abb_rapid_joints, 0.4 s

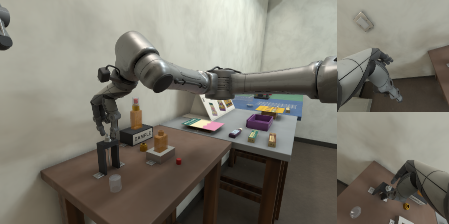R joints 67 54 -55 109 48 -98 85, 707 -236 115, 0 0 -100, 91 -41 0, 14, tips 15 29 134, 16 70 136, 7 47 80, -11 43 71. L joints 97 44 -59 99 70 -97 73, 690 53 319, 0 0 -100, -100 0 0, 104, tips 9 10 133, 25 -112 135, 6 -113 135, -11 -113 131. Torso joints 578. Camera 446 204 292, 19 -95 -24, -98 -20 1
T_ROB_R: MoveAbsJ [66.5,53.6,-54.8,109.5,47.7,-98.2,85.3], vmax, fine, tool0;
T_ROB_R: g_MoveTo 14.2;
T_ROB_R: Set_thumb [15.0,28.5,133.9];
T_ROB_R: Set_index [16.4,70.4,135.8];
T_ROB_R: Set_middle [7.2,47.3,80.2];
T_ROB_R: Set_ring [-10.7,43.2,70.8];
T_ROB_L: MoveAbsJ [97.0,43.8,-58.6,99.3,70.4,-96.6,72.5], vmax, fine, tool0;
T_ROB_L: g_MoveTo 103.7;
T_ROB_L: Set_thumb [8.8,9.9,133.1];
T_ROB_L: Set_index [24.9,-112.4,134.9];
T_ROB_L: Set_middle [6.5,-112.6,135.3];
T_ROB_L: Set_ring [-11.3,-113.2,131.3];
Set_torso [577.8];

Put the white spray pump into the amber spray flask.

T_ROB_R: MoveAbsJ [65.8,53.4,-55.1,109.4,46.8,-97.7,85.5], vmax, fine, tool0;
T_ROB_R: g_MoveTo 4.6;
T_ROB_R: Set_thumb [16.2,34.2,134.2];
T_ROB_R: Set_index [17.5,60.6,135.8];
T_ROB_R: Set_middle [7.1,47.4,80.4];
T_ROB_R: Set_ring [-11.3,43.1,70.2];
